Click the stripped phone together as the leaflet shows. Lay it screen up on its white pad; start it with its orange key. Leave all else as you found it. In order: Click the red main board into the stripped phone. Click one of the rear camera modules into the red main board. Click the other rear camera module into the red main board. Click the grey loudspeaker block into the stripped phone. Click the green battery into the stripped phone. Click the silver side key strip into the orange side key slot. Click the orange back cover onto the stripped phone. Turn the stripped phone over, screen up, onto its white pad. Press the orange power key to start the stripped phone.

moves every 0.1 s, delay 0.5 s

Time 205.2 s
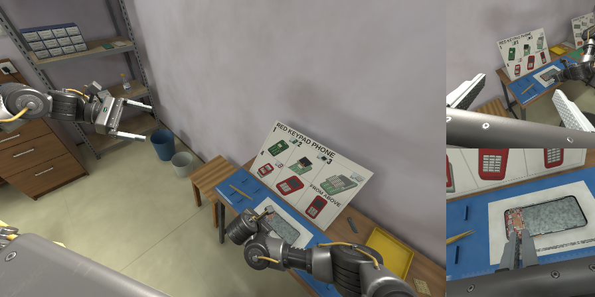C544 R542682335554571545565499424007e574622277 L439588372592538513503526403110e353563300

R506504506e496503497
R510508509
R511510511501500500500
R510510510
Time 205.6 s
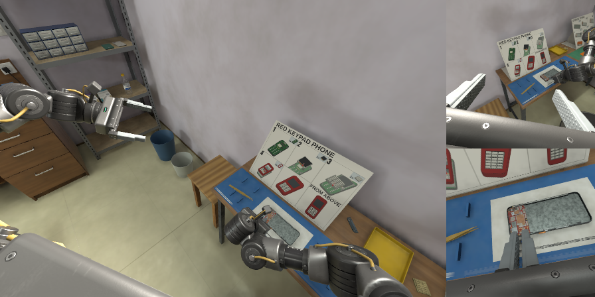C544 R540682336554571545565500424007e572623277 L439587372592538513503526403110e353563300

R506508507
R503506503
R501503501
R500502499
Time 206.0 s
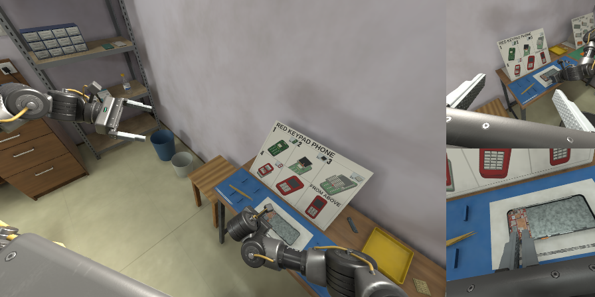C544 R543685339554571545565499424007e571625275 L439587372592538513503526403110e353563300

R500501499500500500510
R500500500500500500507
hold
hold
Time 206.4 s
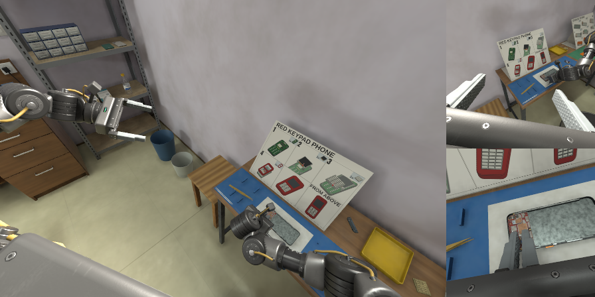C544 R545688341554571546565500424007e570627272 L439587372592538513503526403110e353563300

hold
hold
R500498500
R500497499
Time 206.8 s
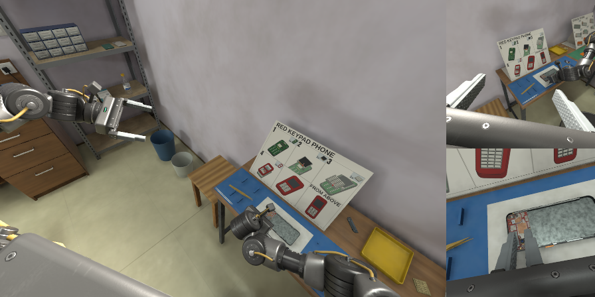C544 R545688341554571546565500424014e569627272 L439587372592538513503526403110e353563300

R500497499
R500497500500500500487
R501499500
R501501500
R500504500
R500506500
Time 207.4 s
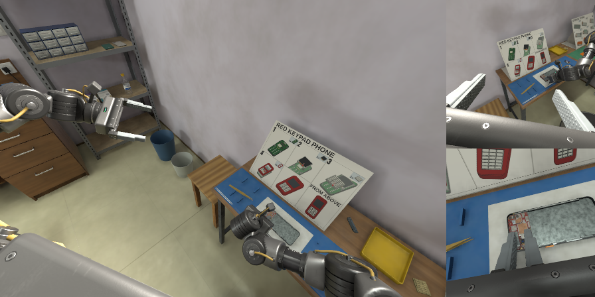C544 R545688341554571546565500424014e570627272 L439587372592538513503526403110e353563300

R500505499
R500504499
R500504499499500501500
hold
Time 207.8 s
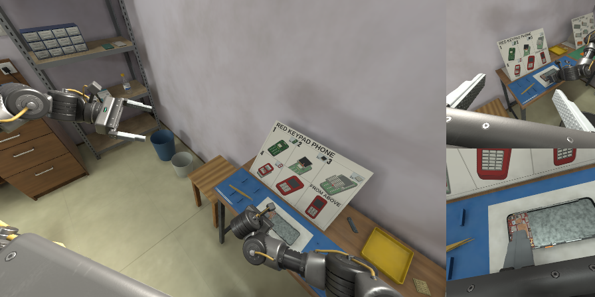C544 R545687341554571546565500424000e570627273 L439587372592538513503526403110e353563300

hold
R501500499
R501496499
R503489498
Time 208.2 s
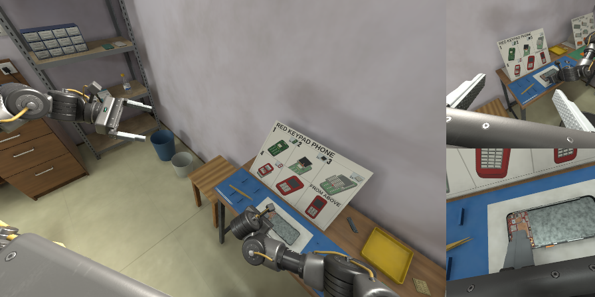C544 R545689341554571546565500424000e569627272 L439587372592538513503526403110e353563301

R506483496500500500519
R514479491
R522479486
R533482479
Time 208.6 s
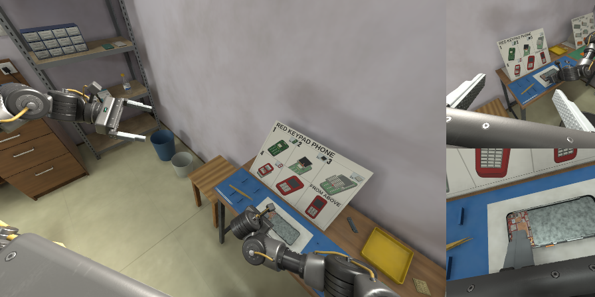C544 R545688341553571546565500424000e570627272 L439588372592538513503526403110e353563300

R540486474
R544489471e548478499
R546492470e545478496
R546497470e543480490
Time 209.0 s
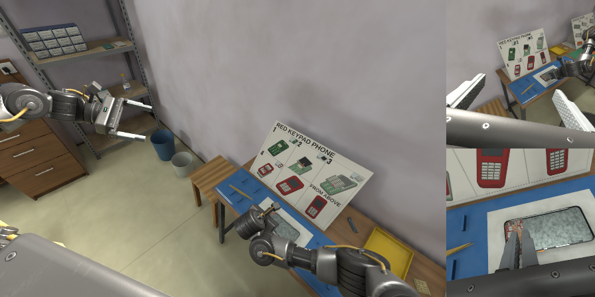C544 R551680337553571546565500424020e581622276 L439587372592538513503526403110e353563300

R546501469e542483484
R546505469e539486480
R544507471e535489477
R540509473e530492476
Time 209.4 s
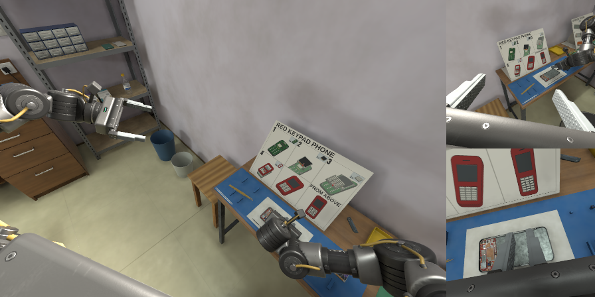C544 R565675327553571546565501424019e596615276 L439587372592538513503526403110e353563300

R533509478499500500500e523495478
R523507484
R515505490
R507502495
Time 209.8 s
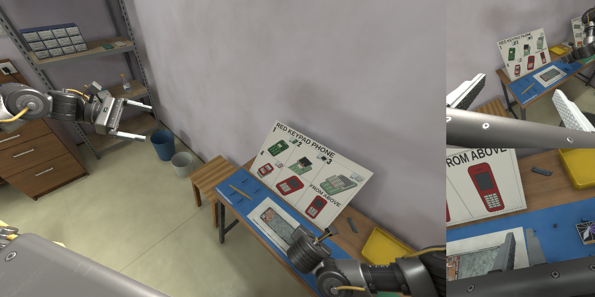C544 R585676314553571546565500424019e614607270 L439588372592538513503526403110e353563300

hold
R500500500
hold
hold
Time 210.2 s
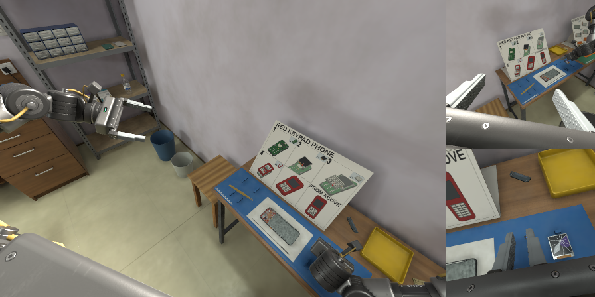C544 R597679306553572545565500424019e625604261 L439587372592538513503526403110e353563300

R501503501
R502507503
R503512504
R503515505
R503515504
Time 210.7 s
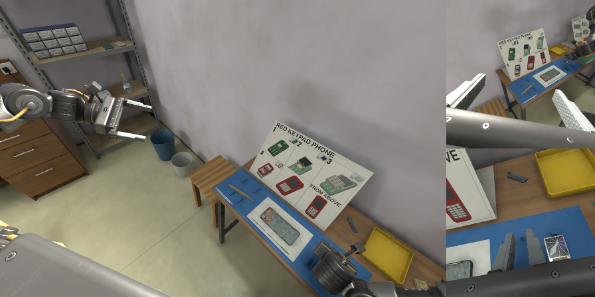C544 R598680305553572545565500424019e626604259 L439587372592538513503526403110e353563300

R503513503501501501500
R502508502
R501504500500500500500
R500502500
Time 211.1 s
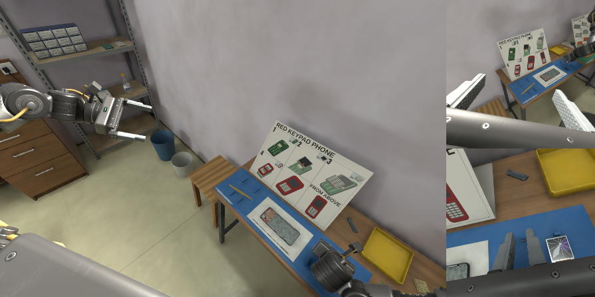C544 R599684306553572545565499424019e625610252 L439587372592538513503526403110e353563300

hold
hold
R500499500500500500497
hold
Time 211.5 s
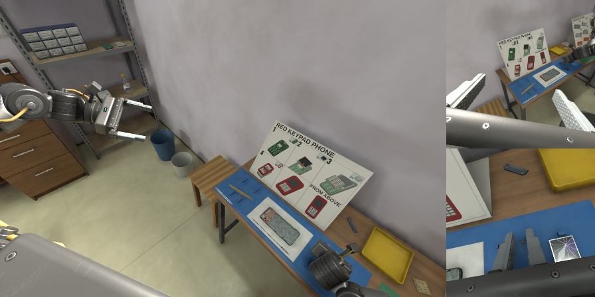C544 R600688307553572545564500423019e623615247 L439587372592538513503526403110e353563300

R500500500500500500497
R500500500500500500497
R500500500500500500497
R500500500500500500497
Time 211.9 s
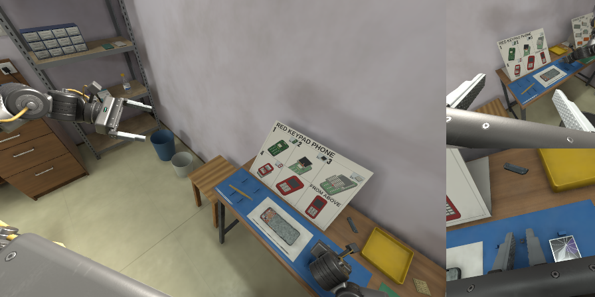C544 R600688307553572545564500423017e623615247 L439587372592538513503526403110e353563300

R500500500500500500497
hold
R500500500500500500497
hold
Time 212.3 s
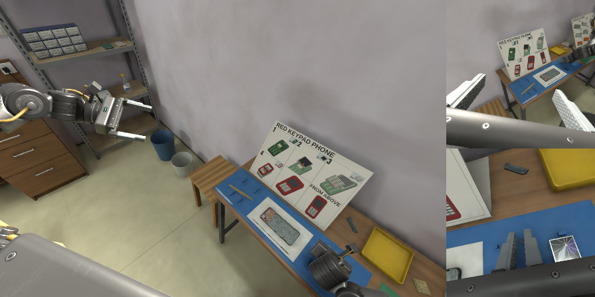C544 R600688307553572545564500423011e623615247 L439587372592538513503526403110e353563300

hold
R500500500500500500506
hold
hold
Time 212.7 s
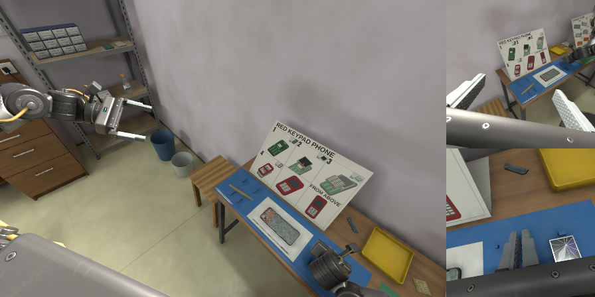C544 R600688307553572545564500423007e623615247 L439587372592538513503526403110e353563300

hold
hold
R500496499
R500493500
R496489502
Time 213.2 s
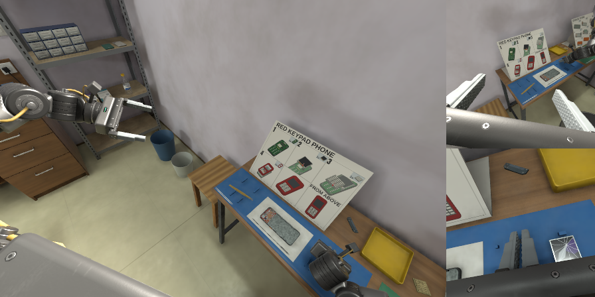C544 R600688307553572545564500423007e623615247 L439587372592538513503526403110e353563300

R490486504
R481482509
R473482512500500500500e485488537
R464485516e475494539
R457488519
R452492520
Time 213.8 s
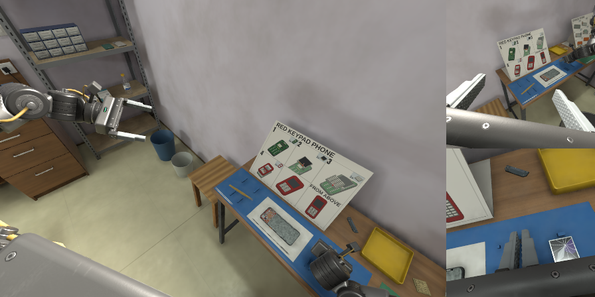C544 R599686307553572545564500424007e624613250 L439587372592538513503526403110e353563300

R452495521
R452500520
R452503520e455515514
R452506520e453516510
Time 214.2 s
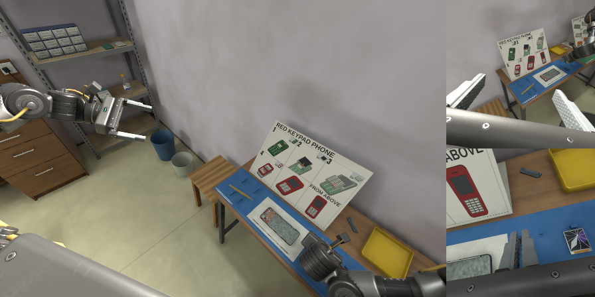C544 R588679313553572545565500424007e618608265 L439587372592538513503526403110e353563300

R454508520e454518505
R459510517e457517501
R467509514
R477507510
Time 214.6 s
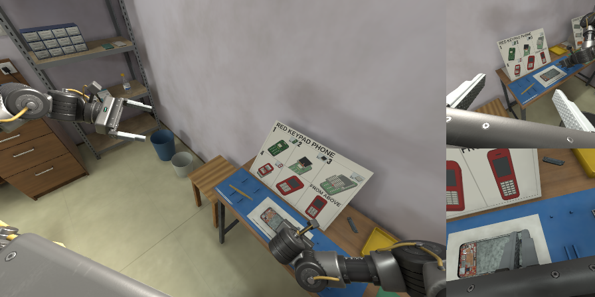C544 R568677322553572545564500423007e602612275 L439587372592538513503526403110e353563300

R485505506
R493502503
hold
R500500500
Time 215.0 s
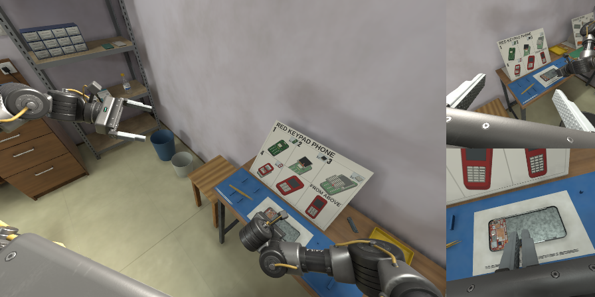C544 R548680331554572544564500423007e579621277 L439587372592538513503526403110e353563300

hold
hold
R502502502
R505505506
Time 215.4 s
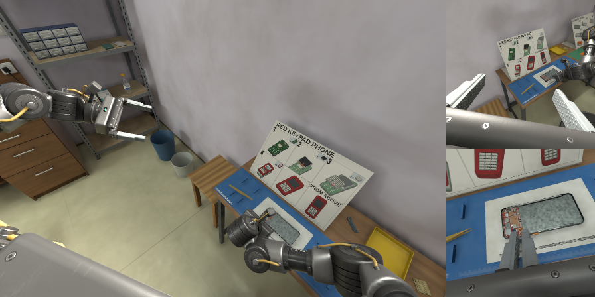C544 R542682333553572545564500423007e574623277 L439587372592538513503526403110e353563300

R509508510
R512510512
R510510509
R507508506
R503506502
R501504501
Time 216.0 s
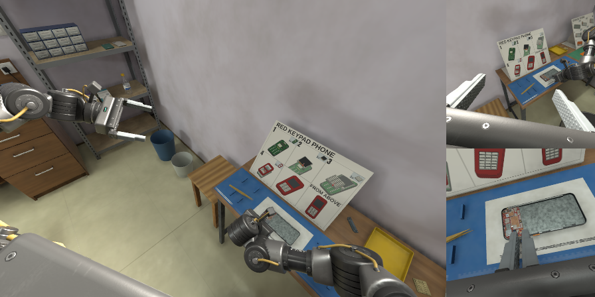C544 R543683334553572545564500424007e574623276 L439587372592538513503526403110e353563300

hold
R500500500500500500510
R500500500500499500507
hold
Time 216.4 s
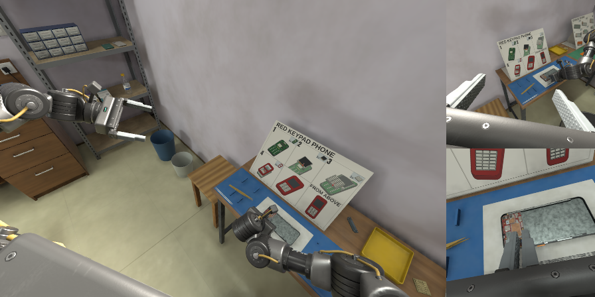C544 R547687338553572545564500423007e573627272 L439587372592538513503526403110e353563300

hold
hold
hold
hold
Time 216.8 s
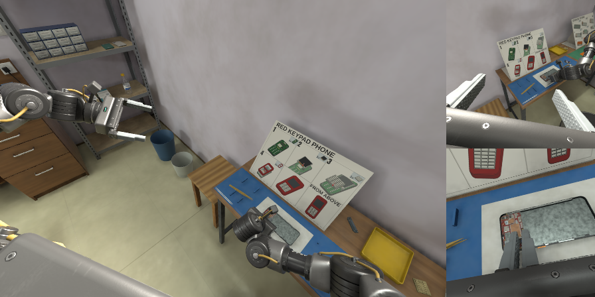C544 R547688339553572545564500424007e573627271 L439587372592538513503526403110e353563300

hold
R500498499
R500496499
R501496500
R501497500500501500487
R500499500
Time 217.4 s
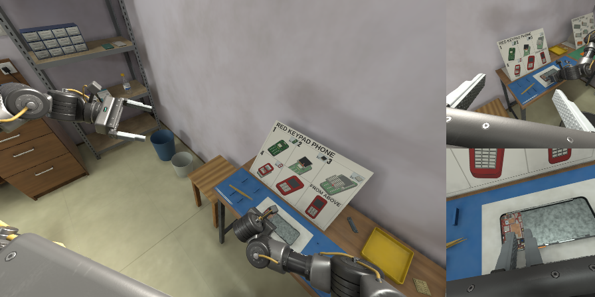C544 R547688339553572545565500424014e573627271 L439587372592538513503526403110e353563300

R500501500
R500504500
R500506500
R500505500
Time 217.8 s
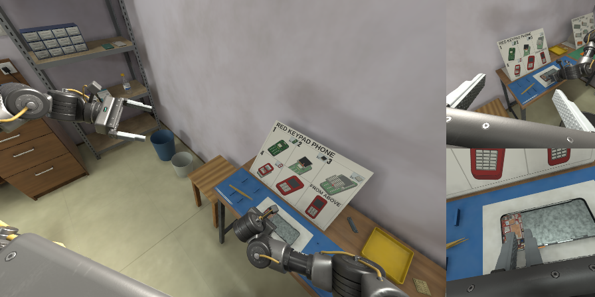C544 R547687338553572545565500424014e574627272 L439587372592538513503526403110e353563300

R501504500
hold
hold
R501500500
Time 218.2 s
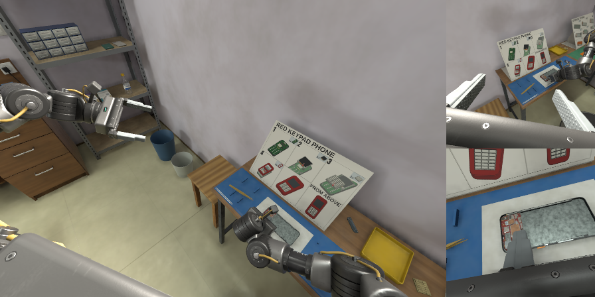C544 R547688339553572545564500424000e573627272 L439587372592538513503526403110e353563300

R501496500
R504490499
R508484498500499501530
R517482497499497501500
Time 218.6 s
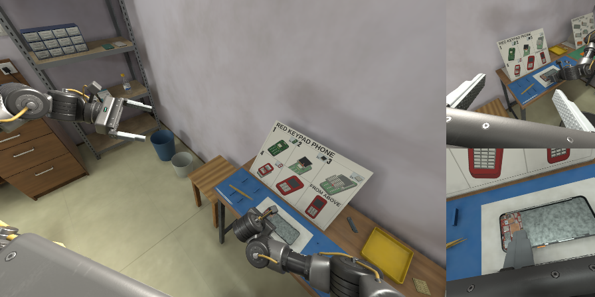C544 R547689339553572545564500423000e573627272 L439587372592538513503526403110e353563301

R527485495499496501500
R539489493499495501500
R547494491498494502500e545499476
R551496490498493502500
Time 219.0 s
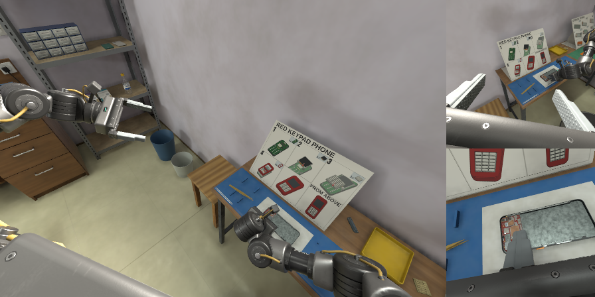C544 R548686338553572545565500424000e575626272 L439587372592538513503526403110e353563300

R551497489498493502500
R551496490498492502500
R550497491498492502500
R549497492498493501500e506520436
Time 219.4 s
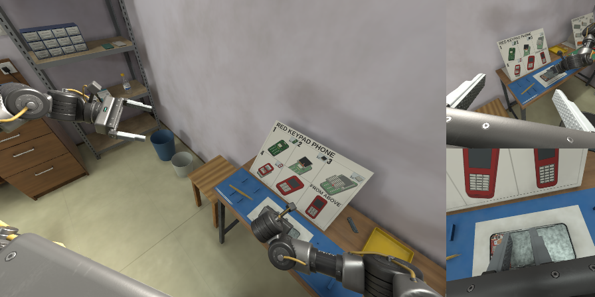C544 R561680336549574547570500428030e590623271 L439587372592538513503526403110e353563300

R546497492498493501500e497517444
R545498494498492501500e490515454
R546499494498492502500e486513465
R546498494498491502500e482511479
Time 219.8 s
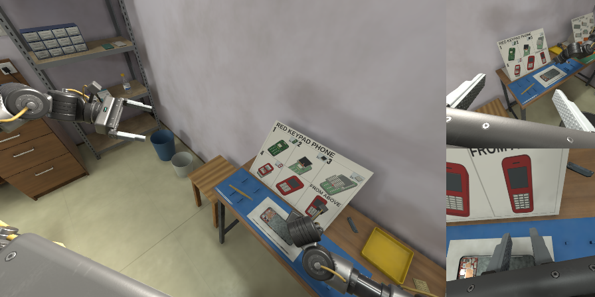C544 R582678331540577549577500436030e606627251 L439587372592538513503526403110e353563300

R549499494496489502500
R550502495495487502500
R546504499494485502500
R540505503494484502500
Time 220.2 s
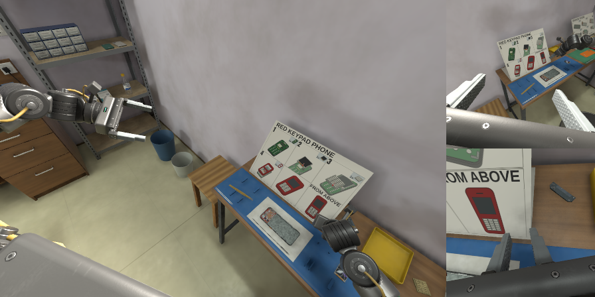C544 R602677328533580551584500445030e605635227 L439587372592538513503526403110e353563300

R531506507493483502500
R521508509493483502500
R513508511494485502500
R507507510495488501500
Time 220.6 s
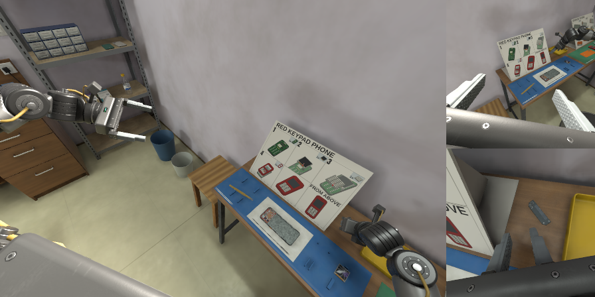C544 R622678326522583551592500460030e598639224 L439588372592538513503526403110e353563300

R503505508496491500500
R501503505497494500500
hold
hold
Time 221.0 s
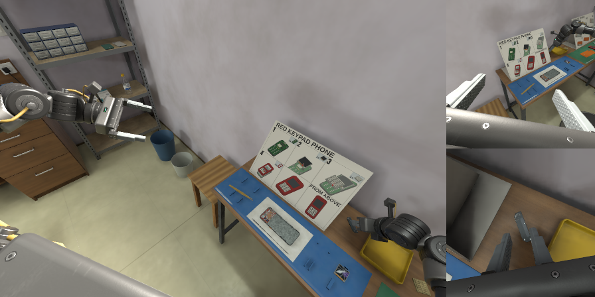C544 R635681330506589546599500487030e609630238 L439588372592538513503526403110e353563300

R500501500
R500504501e497502502
R499507503500499500500e496502502
R499512505
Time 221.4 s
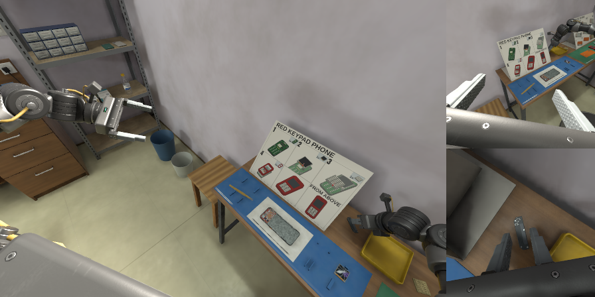C544 R636683332502591542600500496030e612626243 L439588372592538513503526403110e353563300

R499515506
R499515505500499500500
R500512503
R500507502
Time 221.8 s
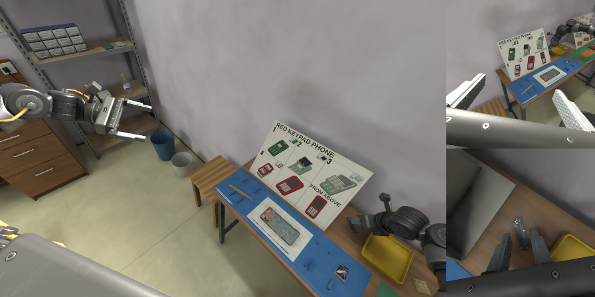C544 R635684332501591542600500496030e612626244 L439587372592538513503526403110e353563300

R499504501
R499502500
hold
hold
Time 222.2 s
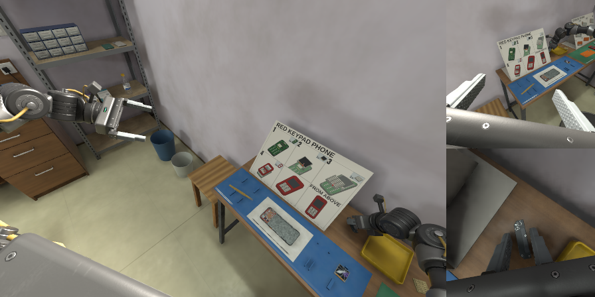C544 R635690335501591542600500498030e611626245 L439587372592538513503526403110e353563300

R501499500500500500497
hold
R500500500500500500497
R500500500500500500497
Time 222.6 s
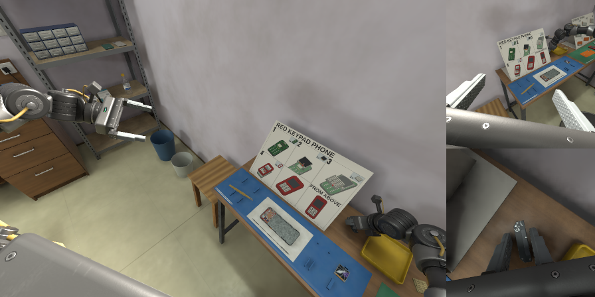C544 R635692335501591542600500498030e611626246 L439588372592538513503526403110e353563300

hold
R500500500500500500497
R500500500
R500500500500500500497
hold
